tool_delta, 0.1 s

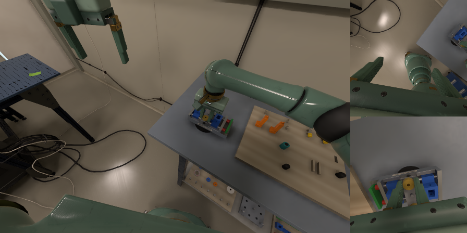R 131 423 333, 0 100 1, -85 0 53, 24. L -186 156 324, 0 100 0, 98 0 -19, 110. Base. Camera 514, 0 78 62, 100 0 0

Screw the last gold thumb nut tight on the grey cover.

R500500500500500558476 L500500500 B500500500
